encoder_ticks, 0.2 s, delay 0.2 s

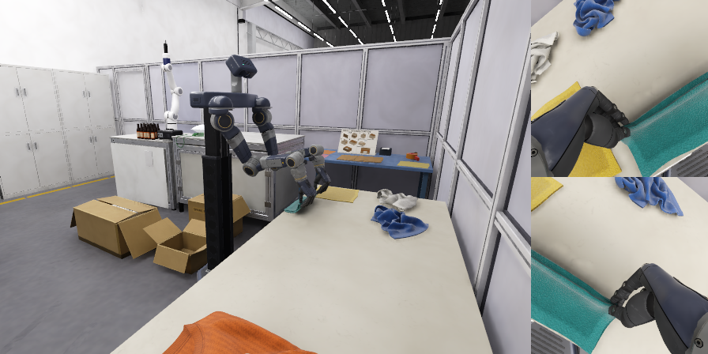R joints -50 36 63 85 -19 -87 -14, 491 -101 859, -35 14 -93, 94 8 -34, 2, tips 16 31 125, 21 48 125, 7 47 125, -13 46 122, -28 49 109. L joints 7 24 -18 85 14 -89 12, 493 116 860, -34 -14 -93, -94 9 33, 1, tips 16 -33 125, 22 -50 126, 2 -48 125, -13 -47 122, -27 -49 109. Torso joints 640. Base. Camera 943 -1385 1346, -45 86 -25, 89 46 1
1482,2458,2763,3016,1836,1055,1885,2,16,31,125,21,48,125,7,47,125,-13,46,122,-28,49,109,2133,2319,1838,3018,2204,1035,2183,1,16,-33,125,22,-50,126,2,-48,125,-13,-47,122,-27,-49,109,640,0,0,2048

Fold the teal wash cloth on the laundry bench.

1681,2602,2693,2699,1730,1082,1905,0,20,72,105,18,28,114,5,37,120,-13,46,122,-28,50,109,2093,2504,1846,2696,2267,1053,2175,0,21,-75,104,18,-27,114,4,-39,120,-13,-47,122,-27,-49,109,640,0,0,2048
